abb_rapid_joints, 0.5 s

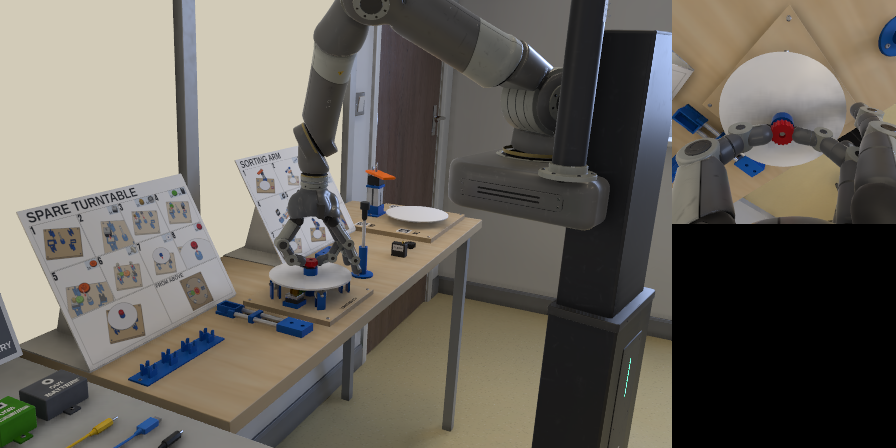R joints -62 58 -48 120 62 48 72, 478 164 884, 0 1 -100, -54 -84 -1, 23, tips 0 -26 158, 30 95 176, 0 20 159, -30 95 176. Torso joints 883. Base. Camera -429 1189 1356, 61 -75 -27, -77 -64 3
MoveAbsJ [-62.4,57.9,-47.8,119.6,62.1,48.1,72.2], vmax, fine, tool0;
g_MoveTo 22.5;
Set_thumb [0.0,-26.1,157.5];
Set_index [30.3,95.0,176.0];
Set_middle [0.0,19.8,159.2];
Set_ring [-30.3,95.1,176.4];
Set_torso [882.8];
Set_base [0.0,0.0,0.0];

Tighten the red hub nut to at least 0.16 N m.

MoveAbsJ [-63.2,58.6,-48.8,119.9,63.7,48.9,78.3], vmax, fine, tool0;
g_MoveTo 6.9;
Set_thumb [0.0,-11.1,149.5];
Set_index [30.3,94.6,176.1];
Set_middle [0.0,-1.9,147.6];
Set_ring [-30.3,95.8,175.7];
